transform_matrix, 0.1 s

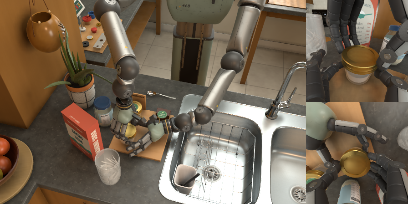R 670 -246 83, 1 -2 -100, 90 -43 2, 66, tips 0 -46 145, 23 33 147, 0 38 147, -23 30 146. L 672 -239 43, 29 -94 -16, -96 -29 0, 52, tips 0 40 144, 23 -78 145, 0 -30 146, -23 -78 145. Base. Camera 1390 -50 1062, -67 -8 -74, -13 99 0
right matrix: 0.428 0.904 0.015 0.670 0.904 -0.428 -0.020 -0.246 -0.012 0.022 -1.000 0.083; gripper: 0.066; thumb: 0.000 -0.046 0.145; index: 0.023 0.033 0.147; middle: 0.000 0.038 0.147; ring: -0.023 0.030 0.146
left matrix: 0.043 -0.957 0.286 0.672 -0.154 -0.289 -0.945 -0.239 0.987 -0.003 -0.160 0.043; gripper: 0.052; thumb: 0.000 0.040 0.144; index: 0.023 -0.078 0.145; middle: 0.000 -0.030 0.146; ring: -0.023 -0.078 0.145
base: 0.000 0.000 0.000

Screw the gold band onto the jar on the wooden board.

right matrix: 0.428 0.903 0.022 0.671 0.904 -0.428 -0.022 -0.245 -0.010 0.030 -1.000 0.082; gripper: 0.067; index: 0.023 0.034 0.147; ring: -0.023 0.030 0.147
left matrix: 0.051 -0.957 0.287 0.672 -0.153 -0.291 -0.944 -0.240 0.987 0.004 -0.162 0.043; gripper: 0.038; thumb: 0.000 0.009 0.136; middle: 0.000 0.014 0.126
